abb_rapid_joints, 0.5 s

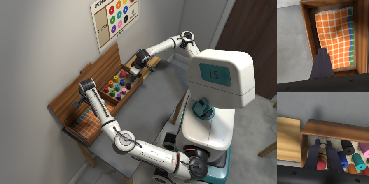R joints 108 52 -101 106 -92 84 -113, 509 -262 65, 25 -6 -97, 23 97 0, 18. L joints 104 8 -89 45 99 -102 -65, 591 95 131, 0 0 -100, 97 -24 0, 0. Torso joints 204. Base. Camera 200 529 1107, 19 -55 -81, -94 -34 1
T_ROB_R: MoveAbsJ [108.1,52.1,-101.0,105.9,-92.2,84.2,-113.0], vmax, fine, tool0;
T_ROB_R: g_MoveTo 18.4;
T_ROB_L: MoveAbsJ [104.4,7.6,-89.4,45.3,98.6,-101.8,-65.0], vmax, fine, tool0;
T_ROB_L: g_MoveTo 0.0;
Set_torso [204.4];
Set_base [0.0,0.0,0.0];

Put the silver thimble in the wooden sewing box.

T_ROB_R: MoveAbsJ [107.5,52.3,-101.3,106.2,-92.9,83.6,-112.8], vmax, fine, tool0;
T_ROB_R: g_MoveTo 15.8;
